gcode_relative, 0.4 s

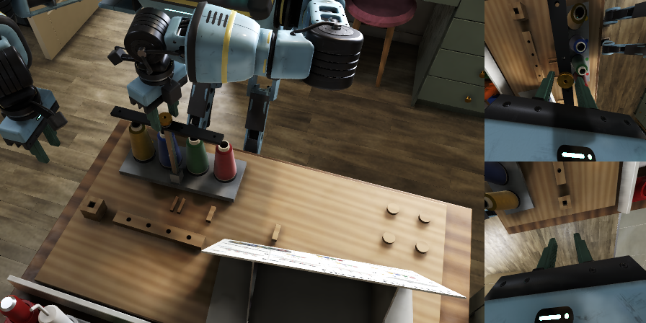R 573 -180 234, 0 0 -100, 100 3 0, 33. L 445 24 260, 1 -1 -100, -94 35 -1, 41. Base. Camera 985 360 966, -56 -17 -81, -30 95 0

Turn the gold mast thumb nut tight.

T2 G91 G1 X-0.5 Y-0.1 Z0.4 A0.0 B0.6 C46.7 S40.6
